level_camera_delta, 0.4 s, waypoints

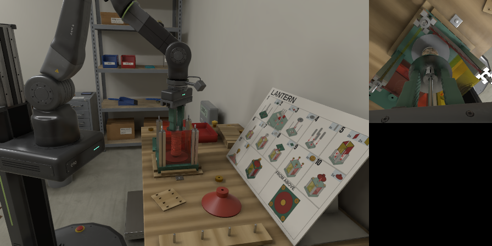R -20 259 735, -1 100 1, -56 0 -83, 29. Base. Camera 406, 1 32 95, 100 -3 0

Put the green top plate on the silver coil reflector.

R498419511500500500512 B500500500
